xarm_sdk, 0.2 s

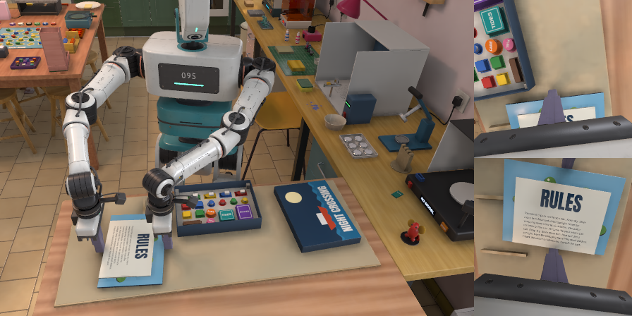R 616 -180 33, -7 -2 -100, 98 19 -7, 0. L 580 12 34, -8 2 -100, 98 20 -7, 0. Base. Camera 1299 241 931, -79 -4 -61, -9 99 5
right.set_servo_cartesian([616.3, -180.3, 32.9, -175.8, 0.6, 101.1])
right.set_gripper_position(0)
left.set_servo_cartesian([579.7, 11.8, 33.6, -175.7, -1.7, 101.2])
left.set_gripper_position(0)
base.move(0.0, 0.0, 0.0)

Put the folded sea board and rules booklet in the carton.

right.set_servo_cartesian([614.8, -173.4, 65.9, -177.6, -0.4, 101.1])
right.set_gripper_position(2)
left.set_servo_cartesian([578.6, 6.1, 65.6, -178.0, -0.8, 101.3])
